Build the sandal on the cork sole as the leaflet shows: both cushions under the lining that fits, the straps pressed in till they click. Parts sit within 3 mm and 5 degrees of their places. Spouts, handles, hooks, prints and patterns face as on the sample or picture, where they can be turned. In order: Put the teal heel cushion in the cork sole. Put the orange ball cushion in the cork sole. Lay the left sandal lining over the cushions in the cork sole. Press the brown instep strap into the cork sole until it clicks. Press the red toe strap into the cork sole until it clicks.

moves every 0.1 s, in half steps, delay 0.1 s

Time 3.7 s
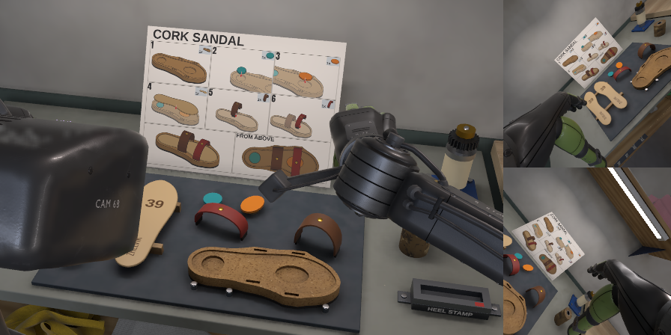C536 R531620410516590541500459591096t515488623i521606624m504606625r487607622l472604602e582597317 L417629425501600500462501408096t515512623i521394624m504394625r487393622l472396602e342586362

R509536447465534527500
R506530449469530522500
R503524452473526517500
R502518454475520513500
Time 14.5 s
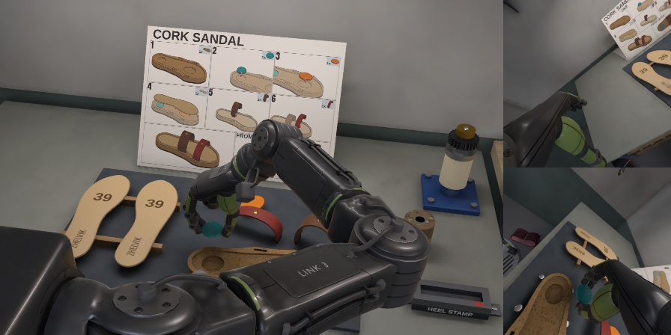C536 R482679445498600502403498523032t515522625i524570625m506569625r490542557l478541552e541627376 L354629448501600501484501401096t515512623i521394624m504394625r487393622l472396602e294586370

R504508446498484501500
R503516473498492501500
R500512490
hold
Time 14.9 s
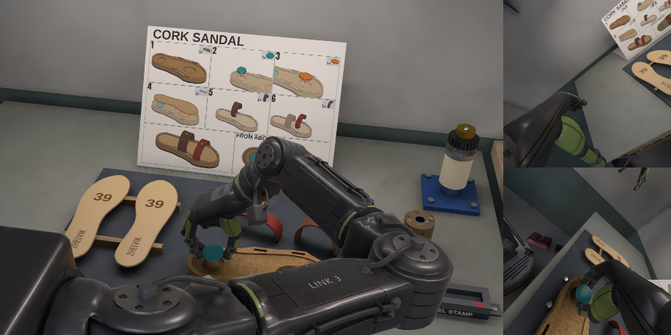C536 R482681440497600501402497518032t515522625i524570625m506569625r490542557l478541552e543627372 L354629448501600500484501401096t515512623i521394624m504394625r487393622l472396602e294585370

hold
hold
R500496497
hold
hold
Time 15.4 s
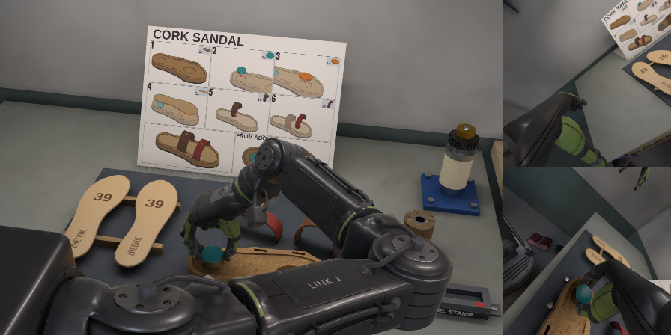C536 R482681439497600501402497518032t515522625i524570625m506569625r490542557l478541552e543627372 L354629448501600501484501401096t515512623i521394624m504394625r487393622l472396602e294585370

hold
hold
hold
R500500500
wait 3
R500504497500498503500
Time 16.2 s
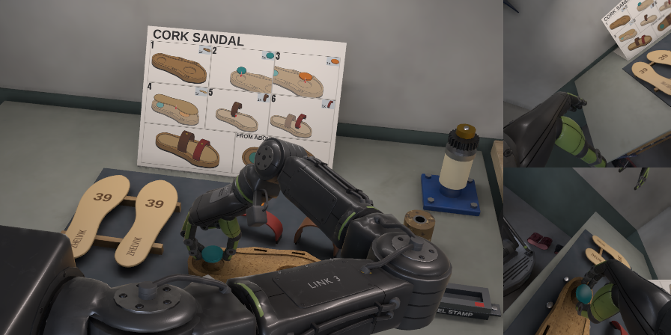C536 R482682440497600501402497518032t515522625i524570625m506569625r490542557l478541552e543628372 L354629448501600501484501401096t515512623i521394624m504394625r487393622l472396602e294585370

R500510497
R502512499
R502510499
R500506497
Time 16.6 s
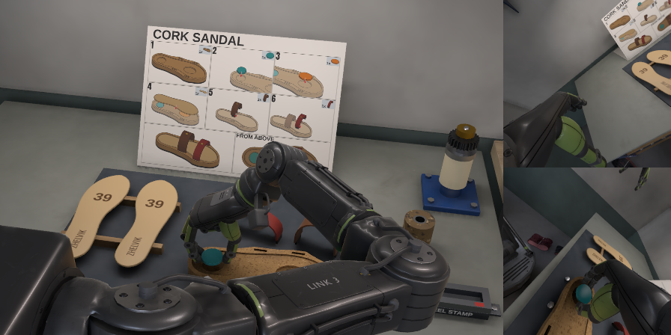C536 R482684440496600501402496517032t515522625i524570625m506569625r490542557l478541552e542629372 L354629448501600501484501401096t515512623i521394624m504394625r487393622l472396602e294585370

hold
hold
Rt501506499i499496499m500497499
Rt500502500i500499500m500499500
Rt500499500i500501500m500501500
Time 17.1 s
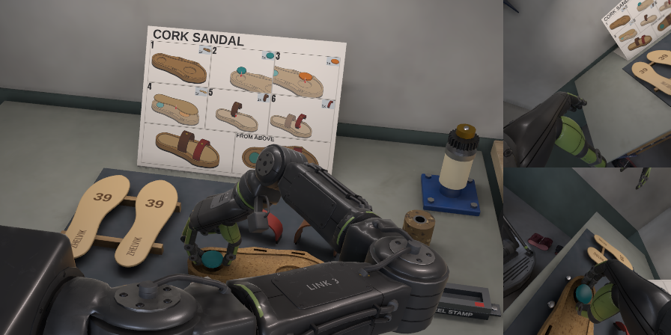C536 R482684440496600501402496517033t515522625i524570626m506570626r490542557l478541552e542629372 L354629448501600501484501401096t515512623i521394624m504394625r487393622l472396602e294585370

Rt500497500i500503500m500503500
Rt500496500i500504500m500504500
hold
hold
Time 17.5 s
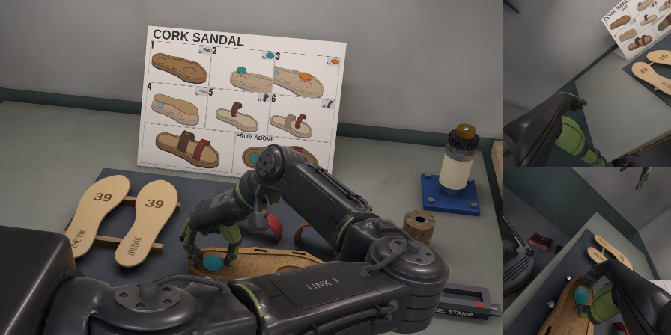C536 R482684440496600501402496517040t515519625i524574626m506573626r490542557l478541552e542629372 L354629448501600501484501401096t515512623i521394624m504394625r487393622l472396602e294585370

Rt500498500
hold
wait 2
R502486499t500493500i500506500m500506500r500499502l500499501
R503472500t500490500i500508500m500509500r500499504l501498503
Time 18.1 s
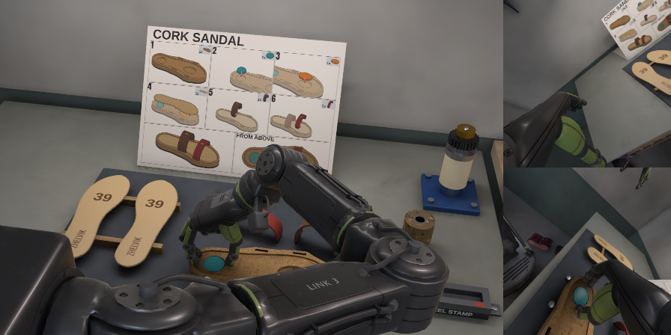C536 R482684440496600500402496517044t515516625i524575626m506575626r490542558l478541552e543629372 L354629448501600501484501401096t515512623i521394624m504394625r487393622l472396602e294585370

R507458510500502500500t500494500l501498503
R511452522500506500500t500499500l501498503
R519462541500514500500r500500502l500499503
R525480556500524500500r500500502l500500502
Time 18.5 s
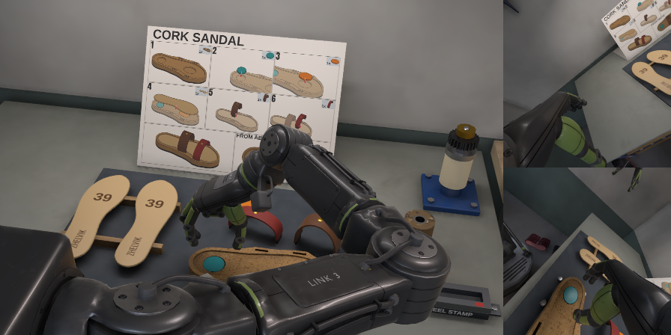C536 R486675447496600501403496525056t515511625i524582626m506583626r490541562l479538557e542626374 L354629448501600501484501401096t515512623i521394624m504394625r487393622l472396602e294585370

R532494570500528500500r500500502l500500502e484490529
R538496581500530500500r500500502
R540496587500530500500i499500500r500500502l501500502
R538496586500528500500r500500502
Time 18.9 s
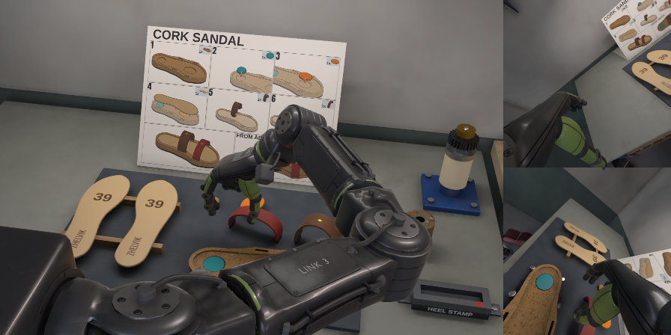C536 R492674463496600500410496543056t515511625i524582626m506583626r490541564l479538559e537625382 L354629448501600501484501401096t515512623i521394624m504394625r487393622l472396602e294586370

R538498581502528499500l500501501
R533500575502528499500
R526514558502522499500
R518528539502516499500
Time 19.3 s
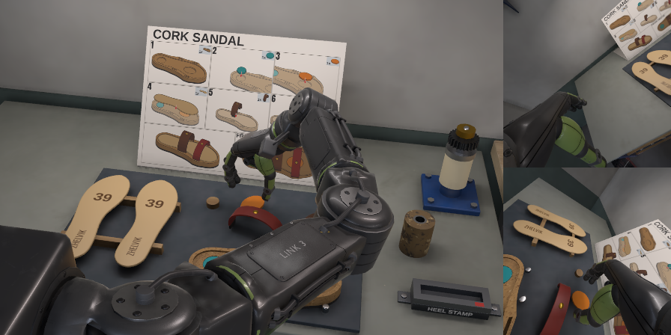C536 R500677480496600501421497561056t515511625i523582626m506583626r490541566l478539560e527625392 L353629448501600501484501401096t515512623i521394624m504394625r487393622l472396602e294586370

R511532519
R503526505502504499500
R502514499
R500504497
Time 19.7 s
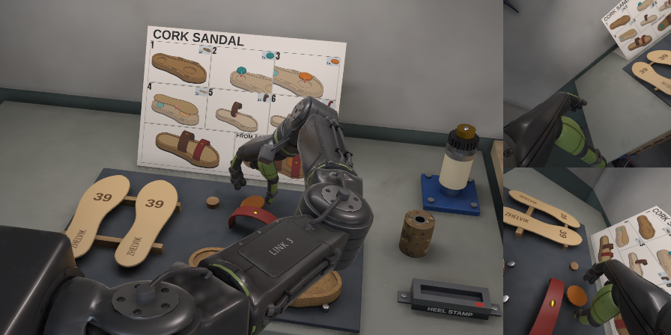C536 R500681482497600501423497564056t515511625i523582626m506583626r490541566l478539560e524627394 L354629448501600501484501401096t515512623i521394624m504394625r487393622l472396602e294586370

hold
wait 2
R500502497
R499508498502502499500
R497516500502504499500
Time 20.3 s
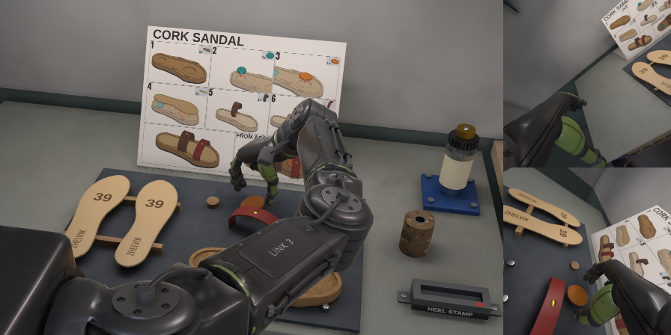C536 R500682482497600502423497564056t515511625i523582626m506583626r490541566l478539560e524628394 L353629448501600501484501401096t515512623i521394624m504394625r487393622l472396602e294586370

R497520500
R499520498e496504501
R499518498e496504501
R500514497e493506500
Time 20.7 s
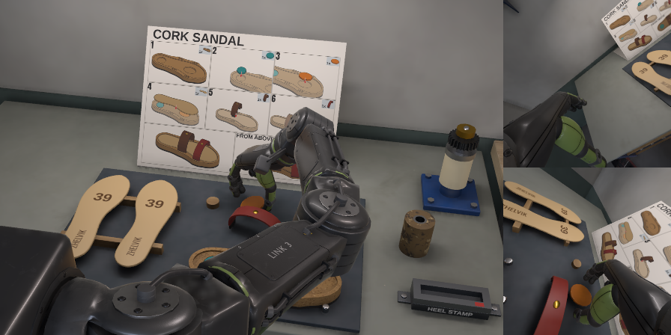C536 R500688482497600502424497565056t515511625i523582626m506583626r490541566l478539560e524629394 L353629448501600501484501401096t515512623i521394624m504394625r487393622l472396602e294586370

R499510498e493506500
Re496500501
R500502497
hold
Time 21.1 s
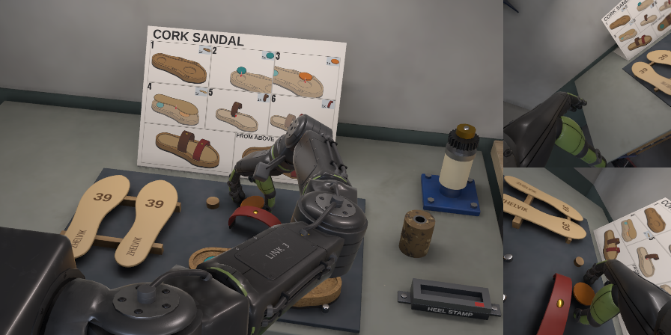C536 R499689483497600502424497565056t515511625i523582626m506583626r490541566l478539560e523630394 L353629448501600501484501401096t515512623i521394624m504394625r487393622l472396602e294586370

hold
Rt500505500i500494500m500494500
Rt500512500i500488500m500488500
Ri500488500m500487500
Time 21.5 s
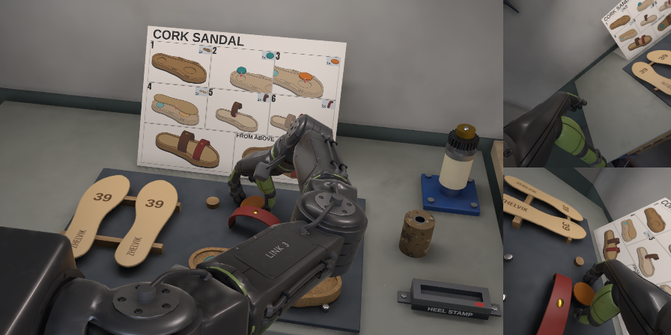C536 R500689483497600502424497565041t515518625i523574626m506574626r490541566l478539560e523630394 L354629448501600501484501401096t515512623i521394624m504394625r487393622l472396602e294586370

Rt500511500i500489500m500489500
Rt500499500i500499500
Rt500504499i500498499m500499499
Rt501509498i500497499m500498498r500500497l501500497
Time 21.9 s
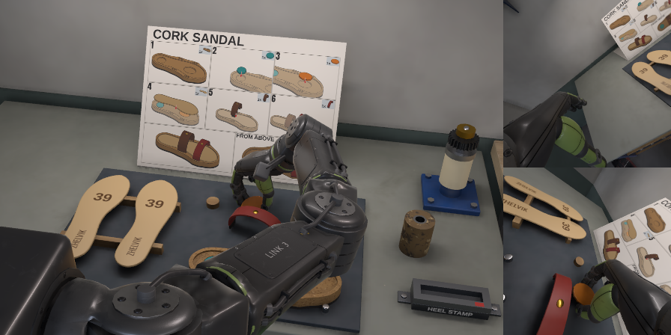C536 R499689483497600502424497565036t515518625i524570626m506569626r490541566l478539560e523630394 L353629448501600501484501401096t515512623i521394624m504394625r487393622l472396602e294586370

hold
Rt501509498i500495499m500495498r500500497
Rm500495499r500500497l501500498
Rl501500498
